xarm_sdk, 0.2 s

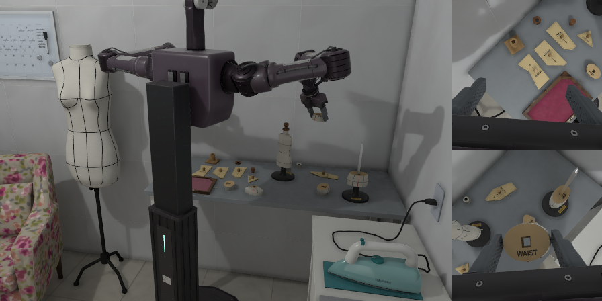R 491 -339 396, 46 -15 -88, -32 -95 0, 66. L 400 331 392, 35 -15 -92, -43 -90 -1, 110. Base. Camera -1071 -934 816, 77 54 -34, 58 -82 0
right.set_servo_cartesian([490.6, -339.0, 396.2, -179.8, -28.9, -18.9])
right.set_gripper_position(508)
left.set_servo_cartesian([400.2, 331.5, 392.4, -179.2, -22.4, -25.7])
left.set_gripper_position(850)
base.move(0.0, 0.0, 0.0)

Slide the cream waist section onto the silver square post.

right.set_servo_cartesian([491.0, -338.9, 396.0, -179.9, -28.9, -18.9])
right.set_gripper_position(481)
left.set_servo_cartesian([400.6, 331.6, 392.2, -179.3, -22.4, -25.7])
base.move(-6.6, 5.5, -3.7)
